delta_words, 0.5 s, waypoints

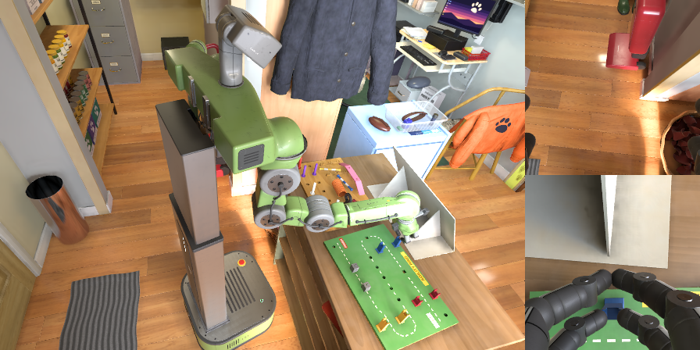R 632 996 708, 39 91 16, 34 2 -94, 0, tips 18 -7 147, 18 7 148, -18 11 147, -18 -13 147. L -288 779 1415, -16 87 47, 95 0 32, 126, tips 18 74 147, 18 -74 147, -18 -74 147, -18 74 147. Base. Camera 1093, 4 70 71, 100 -6 0

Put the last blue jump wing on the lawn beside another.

R down 18t500501497i500495496m500493497r500507497 L left 1 B500500500
